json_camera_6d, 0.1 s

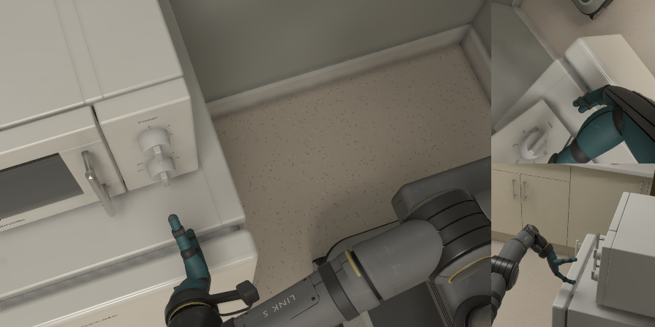R -87 90 918, -32 -89 31, 10 30 95, 81, tips 13 -10 103, 18 89 104, 3 90 105. Camera 990, 3 -34 -94
{"arm": {"position": [-0.087, 0.090, 0.918], "rotation": [0.941, -0.338, 0.009, 0.098, 0.297, 0.950], "gripper": 0.081, "thumb": [0.013, -0.010, 0.103], "index": [0.018, 0.089, 0.104], "middle": [0.003, 0.090, 0.105]}}

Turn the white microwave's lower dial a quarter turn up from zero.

{"arm": {"position": [-0.088, 0.086, 0.919], "rotation": [0.941, -0.339, 0.009, 0.098, 0.297, 0.950], "gripper": 0.081, "thumb": [0.013, -0.008, 0.104], "index": [0.018, 0.086, 0.105], "middle": [0.003, 0.087, 0.105]}}
